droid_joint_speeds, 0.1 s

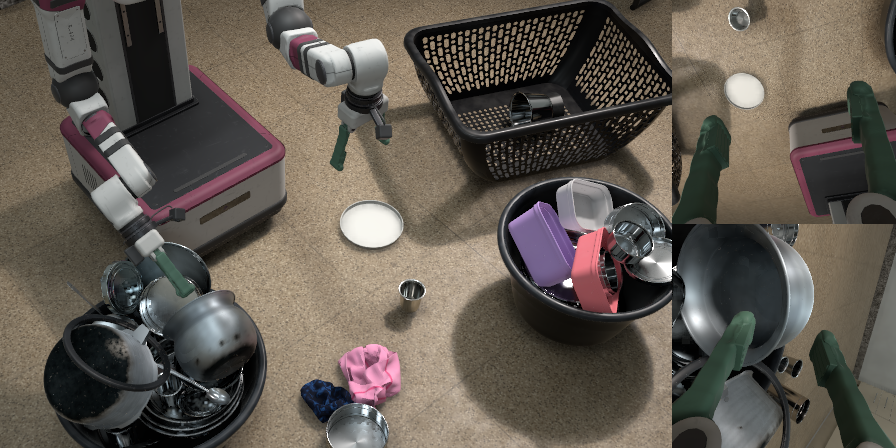R joints -6 2 85 23 -30 82, 449 -254 320, 77 15 -62, 64 -19 75, 50. L joints 44 -10 74 -3 -115 17, 512 123 504, 0 0 -100, 0 -100 0, 100. Torso joints 392. Camera 1392 -716 1662, -49 44 -75, 64 77 3

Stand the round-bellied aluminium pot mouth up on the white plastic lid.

[0.26, 0.01, -0.61, 0.28, 0.47, -0.30, 0.72, 0.00, 0.00, 0.01, 0.00, 0.00, 0.00, 0.00, 0.000]
